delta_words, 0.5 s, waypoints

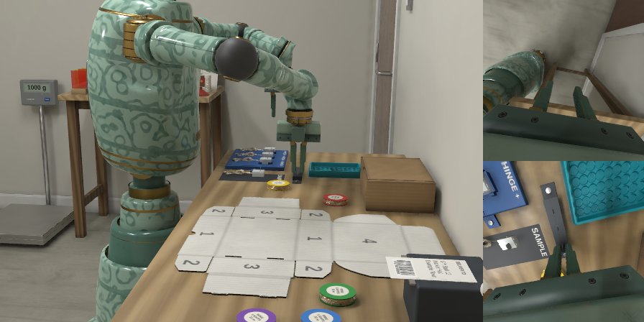R 146 398 1548, -1 100 0, 99 1 -13, 10. L 132 335 2026, -1 100 -1, 99 1 -15, 40. Base. Camera 1252, 0 24 97, 100 0 0

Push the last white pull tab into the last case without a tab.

R down 10 tipaway 0 L right 0 tipaway 0 B500500500
